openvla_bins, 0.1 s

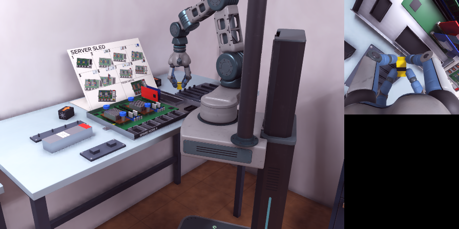R 35 -152 1634, 0 92 40, -68 -29 67, 34, tips 0 -27 156, 25 0 157, 0 26 157, -27 0 157. Base. Camera 584, 0 -92 -39

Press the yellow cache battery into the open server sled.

133 135 114 127 147 135 31 128 128 128 128 128 128 128 128 128 128 128 128 128 128 128
